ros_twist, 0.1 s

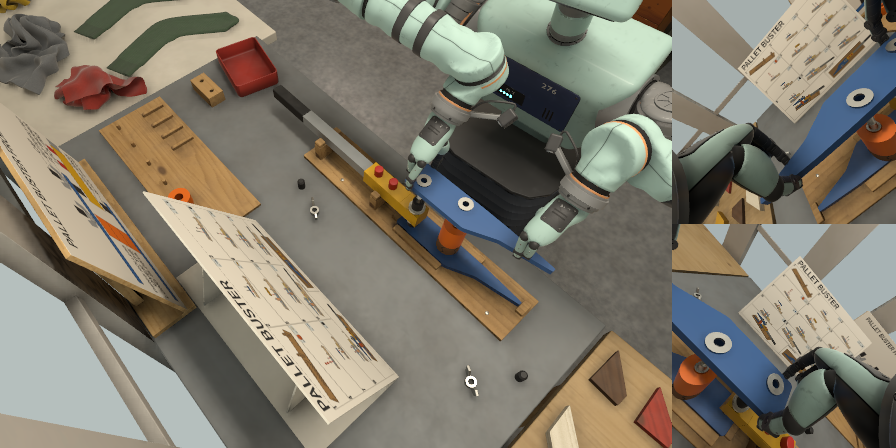R 467 -23 1022, 0 0 -100, 100 -9 0, 34, tips 13 8 104, 13 70 105, 6 38 53. L 470 183 1021, 0 0 -100, -100 3 0, 8, tips 13 -25 104, 13 -51 105, 6 -38 52. Base. Camera 898 191 1669, -35 -35 -87, -69 73 -1

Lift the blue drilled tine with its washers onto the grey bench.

right_twist: {linear: {x: 0.091, y: -0.017, z: 0.050}, angular: {x: 0.00, y: 0.00, z: 0.00}}
right_gripper: {position: 0.018}
right_thumb: {thumb_x: 0.000, thumb_y: 0.000, thumb_z: 0.000}
right_index: {index_x: 0.000, index_y: 0.000, index_z: 0.000}
right_middle: {middle_x: 0.000, middle_y: 0.000, middle_z: 0.000}
left_twist: {linear: {x: 0.088, y: -0.020, z: 0.052}, angular: {x: 0.00, y: 0.00, z: 0.00}}
left_gripper: {position: 0.000}
left_thumb: {thumb_x: 0.000, thumb_y: 0.000, thumb_z: 0.000}
left_index: {index_x: 0.000, index_y: 0.000, index_z: 0.000}
left_middle: {middle_x: 0.000, middle_y: 0.000, middle_z: 0.000}
cmd_vel: {linear: {x: 0.000, y: 0.000}, angular: {z: 0.00}}
